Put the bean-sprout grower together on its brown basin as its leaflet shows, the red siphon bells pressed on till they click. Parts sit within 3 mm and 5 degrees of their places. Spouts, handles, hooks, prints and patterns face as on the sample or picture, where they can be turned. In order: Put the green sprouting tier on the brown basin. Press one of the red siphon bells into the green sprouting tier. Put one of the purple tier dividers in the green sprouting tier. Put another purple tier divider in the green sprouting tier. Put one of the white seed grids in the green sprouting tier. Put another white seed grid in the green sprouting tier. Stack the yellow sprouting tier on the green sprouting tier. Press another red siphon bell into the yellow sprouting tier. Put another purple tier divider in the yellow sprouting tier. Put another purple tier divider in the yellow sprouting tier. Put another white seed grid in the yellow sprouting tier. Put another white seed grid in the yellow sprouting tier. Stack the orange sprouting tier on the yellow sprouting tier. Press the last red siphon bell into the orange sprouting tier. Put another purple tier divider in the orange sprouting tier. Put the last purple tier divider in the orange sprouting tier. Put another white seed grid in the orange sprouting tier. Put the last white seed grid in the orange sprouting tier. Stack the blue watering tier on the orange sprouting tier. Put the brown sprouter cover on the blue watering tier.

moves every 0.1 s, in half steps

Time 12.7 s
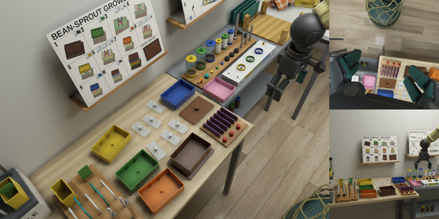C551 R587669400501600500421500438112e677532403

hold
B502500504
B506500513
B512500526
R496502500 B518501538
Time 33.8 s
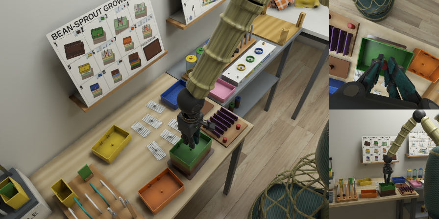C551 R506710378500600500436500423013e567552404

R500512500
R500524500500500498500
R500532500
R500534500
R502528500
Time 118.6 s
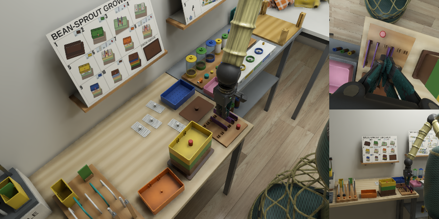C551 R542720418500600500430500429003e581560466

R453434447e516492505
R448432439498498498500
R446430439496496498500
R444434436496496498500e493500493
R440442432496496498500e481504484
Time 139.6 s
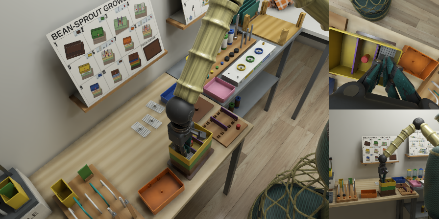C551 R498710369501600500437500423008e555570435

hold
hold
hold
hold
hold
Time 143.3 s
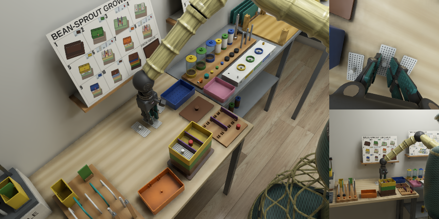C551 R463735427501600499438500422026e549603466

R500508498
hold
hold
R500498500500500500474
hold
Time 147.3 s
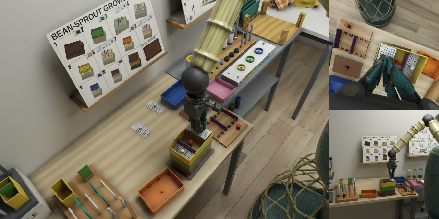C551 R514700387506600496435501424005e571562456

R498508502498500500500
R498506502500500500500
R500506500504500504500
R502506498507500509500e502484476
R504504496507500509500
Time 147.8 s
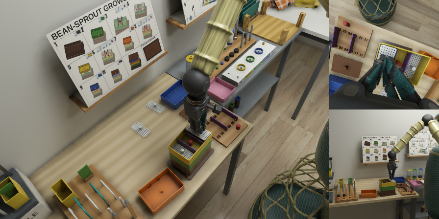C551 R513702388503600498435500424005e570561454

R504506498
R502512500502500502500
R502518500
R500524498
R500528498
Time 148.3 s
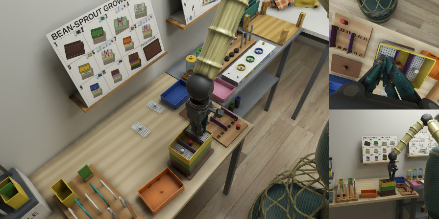C551 R514706387501600500435500424005e569561449

R500524500
R500518500500500500510
R500508500500500500503
R500502498500500500505
hold
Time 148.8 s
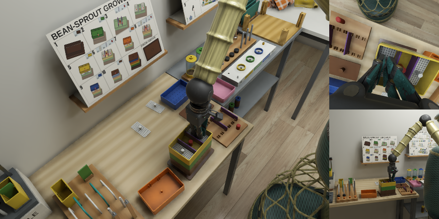C551 R514710387501600500435500424011e566562448

R498500500500498500500
hold
hold
hold
hold
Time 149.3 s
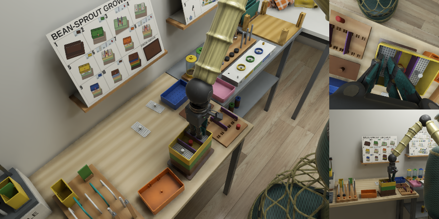C551 R514710387501600500436500423013e566563448

hold
hold
hold
hold
hold
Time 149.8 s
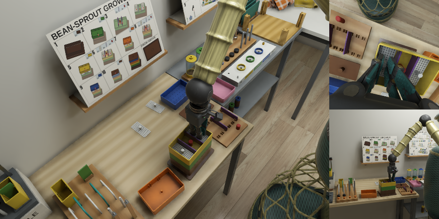C551 R514710387501600500436500423013e566563448

hold
hold
hold
R502488498
R500476498
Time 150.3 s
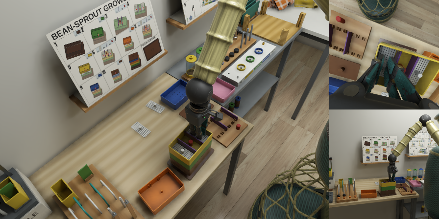C551 R514709387501600500436500423013e567562448

R498462496e519490516
R495454491500496500500
R484464478500484500500
R473480465500474500540
R468492457500468500540
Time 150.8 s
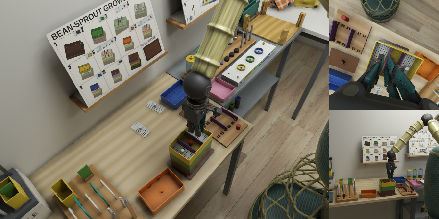C551 R511700383501600500445500417013e569561450

R468496459500466500540e470528497
R471496463500466500540e472530499
R475496466500466500540e474528498
R475496466500466500540
R475498466500466500527
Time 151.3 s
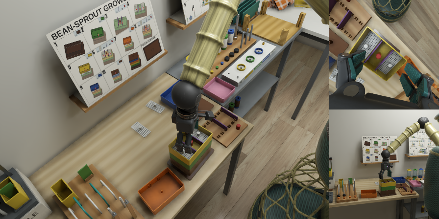C551 R504699374501600500471501404097e561568448

R475498467498466502500
R477498470498464502500
R477498470500464500500e478528494
R477500468500466500500e477530492
R477502468500468500500e477526490
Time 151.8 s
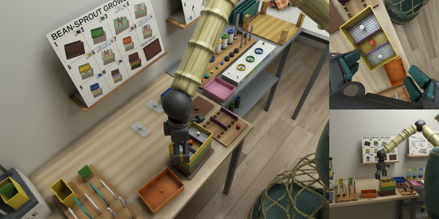C551 R496698364501600500508500400112e555576446

R477502468500466502500e477526488
R475504467500466502500e475528486
R475508467500466500500
R473518465500466500500
R473532463500466500500
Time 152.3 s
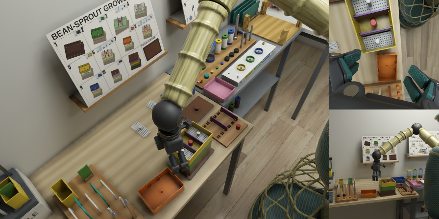C551 R489700355501600500540500408112e548584441

R473552463500468502500e464554475
R475574466498472502500
R477586468498476500500
R479584472500480500500e465562467
R484574478500486502500e472554473
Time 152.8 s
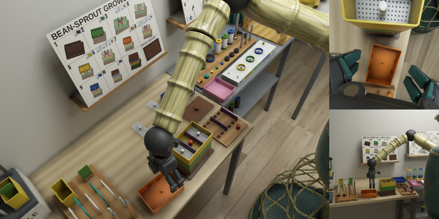C551 R482719346502600500562499422112e538600433

R491558487500492502500e482540482
R496538496
R500522500500500502500
R500510500
hold
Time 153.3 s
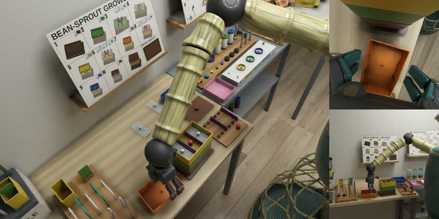C551 R481729344501600500565500424112e535607430

hold
hold
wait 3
R500508500
R500516500
R500522500
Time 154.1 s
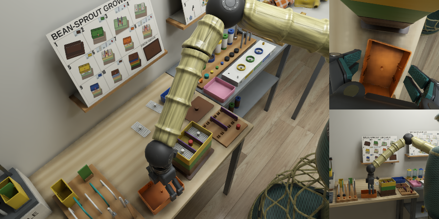C551 R481732344501600500565500424112e534608429

R500524500
R500524500
R500518500e494516497
R500512500e496512500
R500506500e498506500
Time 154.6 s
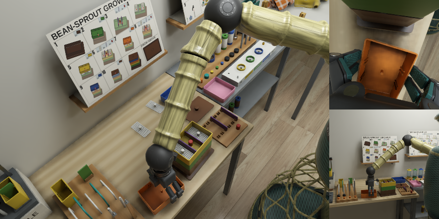C551 R481737344501600500565500424112e533611428

hold
hold
R502500500500500500480
hold
R500500500
hold
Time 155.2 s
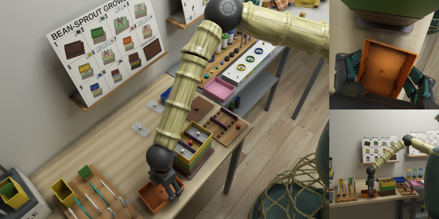C551 R481737344501600500565500424100e533611428

R500498500
R500490500
R500476500
R502450502
R506428505e518458522
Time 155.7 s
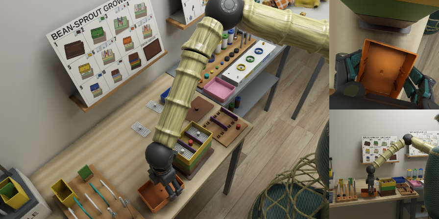C551 R481732345501600500565500424100e534607429

R507412509e523452528
R509404513e527446529
R511400513500498500500e529444529
R511402513e529448529
R514412519500498498500
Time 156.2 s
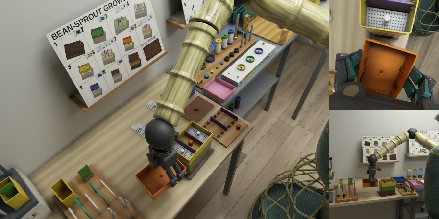C551 R483706348500600500566500425100e542593437

R519428528500496498500
R534456545500494500500
R546478561500492500500e536478566
R555490574500488500500e541486580
R559498578500488498500e543488578
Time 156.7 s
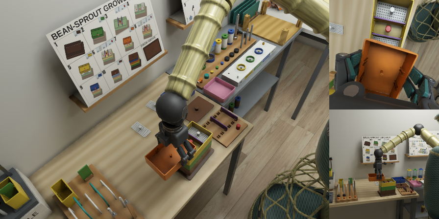C551 R494695362500600500571500429100e552584452

R557500574500488498500e543488572
R550500565500490498500e540492564
R541504554500494498500e533496551
R530508541500496500500e524500538
R516512522
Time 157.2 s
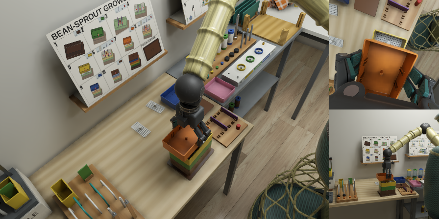C551 R506696378500600500576500435100e562582468

R505514507
R502510500
hold
hold
hold
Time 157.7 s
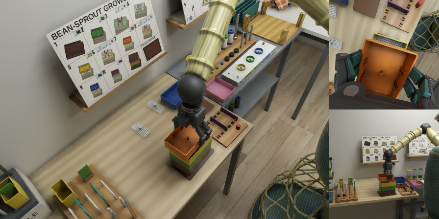C551 R507699379500600500576500435100e562583469

hold
hold
hold
R506502505
R509508511
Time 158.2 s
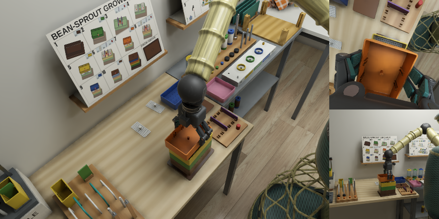C551 R508699380500600500576500436100e562583469

R511510513500498500500
R511510513
R507508509
R502506502
R500508500
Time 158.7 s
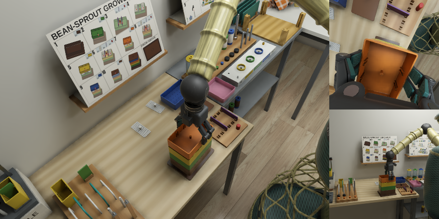C551 R509702382500600500577500436100e563583471

R500508498
R500506498
R500504498500502500512
hold
R500500498500500500500
hold
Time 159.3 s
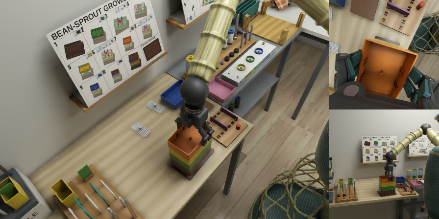C551 R509703382501600500577500436100e562584470

hold
hold
R500500500
hold
hold
hold
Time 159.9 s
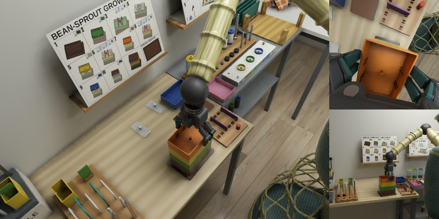C551 R509703382500600500577500436112e562584470

R502490500e504500504
R502476500e509496507
R500462498e513486507
R500456498e516482505
R500464500
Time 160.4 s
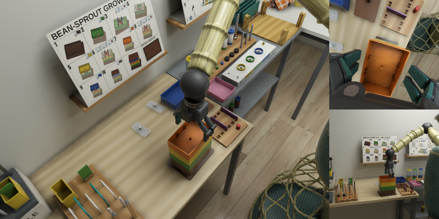C551 R510695382500600500577500436112e565581472

R500478500
R500490500
hold
hold
B500500495
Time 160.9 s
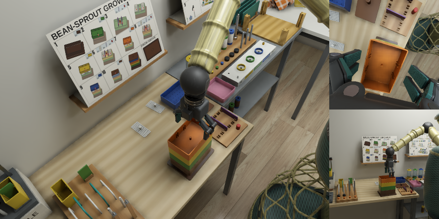C551 R510693382500600500577500436112e567580472

B500500481
B500500463
R502498504 B500500450
B500500447
B500500452
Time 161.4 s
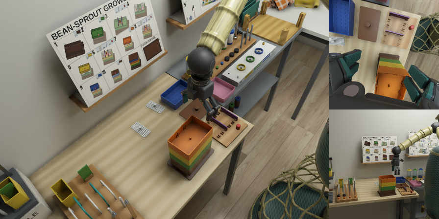C551 R517693406500600500566500425112e585580484

B500500466
B500500485
R498500496
hold
hold
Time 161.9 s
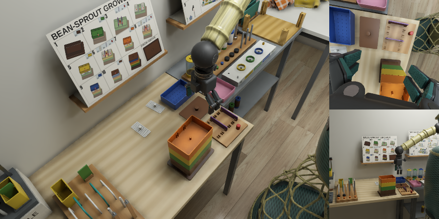C551 R519693411501600500562500422112e593580488

hold
R500500500
hold
hold
hold
hold
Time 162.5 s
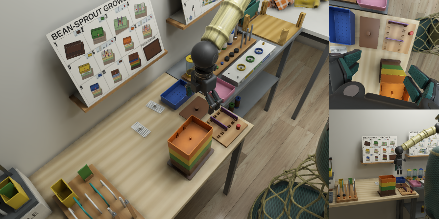C551 R519693411500600500562500422112e593580488

R502492500
R506486499
R518494498500498500500
R534514499500496500460
R550536501500494500460e511508515
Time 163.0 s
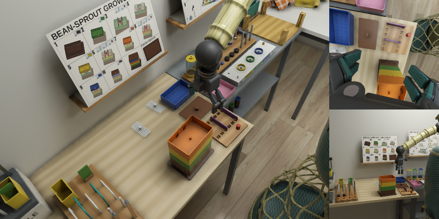C551 R524693411500600500564500423109e595579489

R562552500500492500460e508514519
R570562499500490500460e504516516
R574566499500488500460e504516516
R576566499500486500465e501518514
R576564499500488498500e497518512
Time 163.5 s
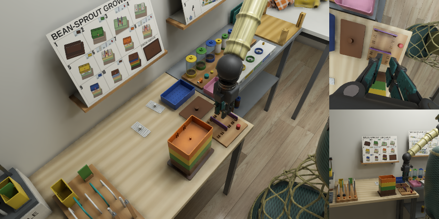C551 R543710411500600500571500430021e597583493

R572562499500490498500e493520509
R566558498500490500500e491522507
R554550499500492500500
R538540500
R520530500
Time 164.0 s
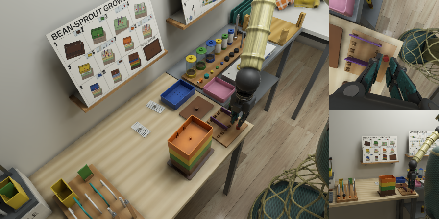C551 R559724411500600500576500435021e594588495

R506520499
R500510500
hold
R500500500500498500500
hold
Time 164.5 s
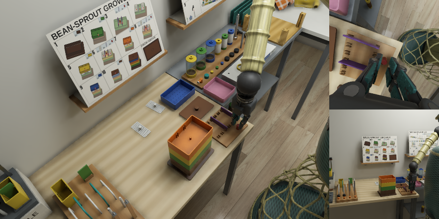C551 R560727411500600500576500436021e592590494

R500500500500500500500
hold
hold
R500498498
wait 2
R500500500
hold
R500502500
R500512500
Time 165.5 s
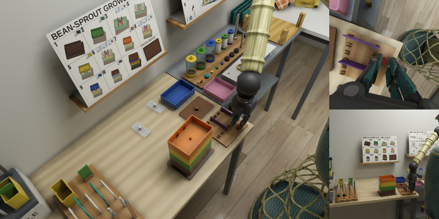C551 R560727411500600500576500436021e592590494

R502524498e486522501
R502530498
R502530498
R502518498
R502508498
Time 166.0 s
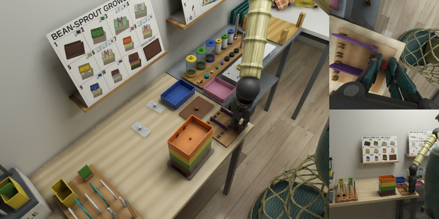C551 R560734411500600500576500436021e588595494

hold
hold
R498500498500500500479
hold
hold
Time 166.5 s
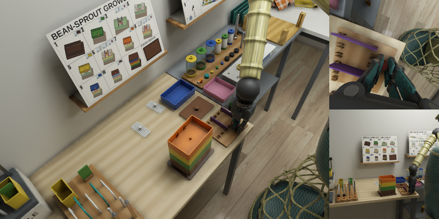C551 R560734410500600500576500436013e588595494

hold
R500498500
R500486500
R496472498500502500500
R485452491500510500500e516472498
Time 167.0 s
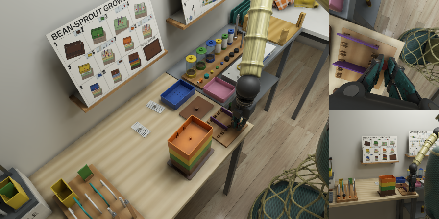C551 R559730410500600500575500434013e590592494

R472434481500518500500e517464492
R460424474500526500500e514460483
R453424469500532500500e508458477
R453428469500536498500e504460474
R456432472500536500500e504464474
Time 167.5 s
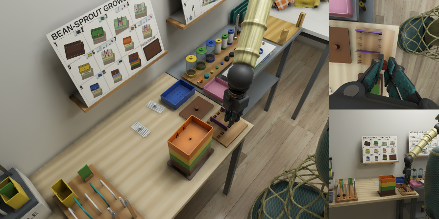C551 R548710403501600500554500416013e593581489

R460438476500536500500
R460440476500536500500
R462450476500536500500
R462456476500536500500e494476475
R462464476498536500500
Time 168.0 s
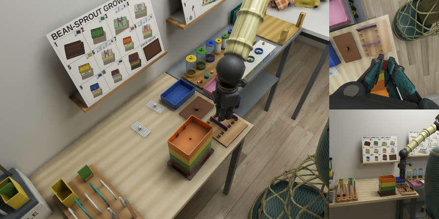C551 R537696397501600500522500403013e593573481

R464468478500536500500
R464472478500536500500
R464476477500534502500e489484469
R464480477500534502500e487488469
R464484478500536500500e485486464
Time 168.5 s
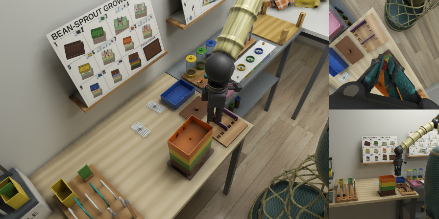C551 R527689391500600500488500401013e589568472

R462486478500536500500e483486462
R462488476500536500500e481488462
R462492474500536502500e480490460
R460494474500534502500
R456498472500534500500
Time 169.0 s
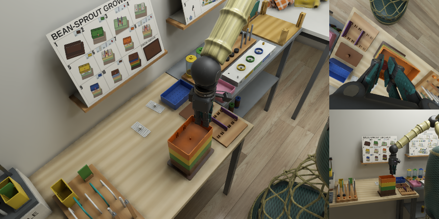C551 R516687384500600500456500410013e584564461

R454500472500536500500
R454506472500532500500
R458512474500526502500e471510463
R473516483500516502500e478512478
R489516493
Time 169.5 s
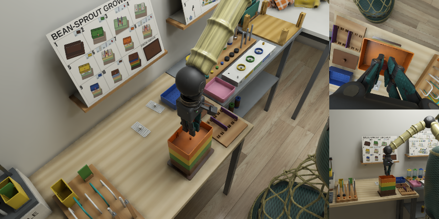C551 R506690378501600500436501423013e577566450

R498510498
hold
R500498500500502500500
hold
hold
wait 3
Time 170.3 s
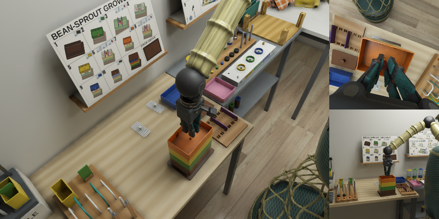C551 R506690378500600500435500424013e576566449

R500512500
R500524500
R500532498
R500532500
R500528500
